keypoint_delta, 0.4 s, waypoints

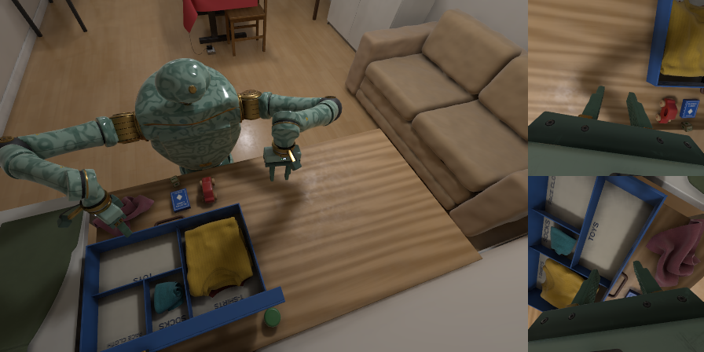R -426 735 272, 7 98 -17, -84 15 52, 60. L 78 686 445, 0 99 -17, -99 -3 -15, 41. Base. Camera 1677, 3 84 54, 100 -4 0

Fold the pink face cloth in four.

R455498553503512554478495483 L500500500500500500500500500 B500500500
